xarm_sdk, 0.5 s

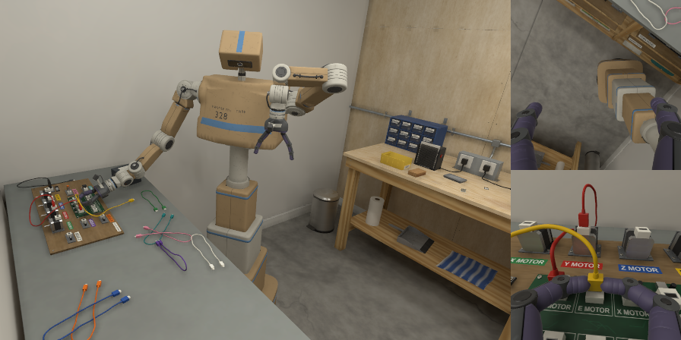R 494 -600 41, 82 -48 -32, -51 -86 -1, 10, tips 0 -14 129, 0 13 129. L 313 264 377, 0 0 -100, 0 -100 0, 126, tips 0 75 146, 0 -74 147. Base. Camera 1521 567 814, -88 -27 -38, -32 95 6
right.set_servo_cartesian([493.5, -600.5, 40.9, -177.9, -71.5, -32.7])
right.set_gripper_position(66)
right.move_thumb(0.0, -13.9, 129.4)
right.move_index(0.0, 12.5, 128.9)
left.set_servo_cartesian([313.5, 264.2, 376.8, 179.9, 0.1, 0.1])
left.set_gripper_position(850)
left.move_thumb(0.0, 74.6, 146.0)
left.move_index(0.0, -74.0, 146.6)
base.move(0.0, 0.0, 0.0)

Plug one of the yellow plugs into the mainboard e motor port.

right.set_servo_cartesian([494.0, -599.9, 32.5, -178.9, -68.1, -31.7])
right.set_gripper_position(0)
right.move_thumb(0.0, 0.3, 121.2)
right.move_index(0.0, -11.6, 111.6)
left.set_servo_cartesian([313.3, 264.6, 376.8, 179.9, 0.1, 0.1])
base.move(-0.1, -0.1, 0.0)
